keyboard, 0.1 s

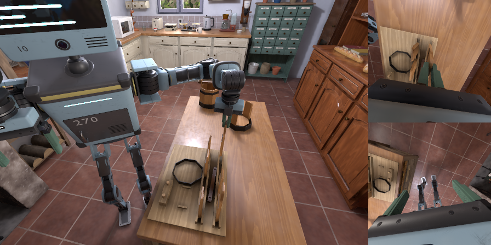R -398 325 301, 0 100 0, -94 0 -34, 110. L 175 473 601, 0 100 1, 97 0 -25, 8. Base. Camera 1510, -1 61 80, 100 2 0

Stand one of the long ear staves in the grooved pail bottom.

L> a2 r7 w25 e4 x7
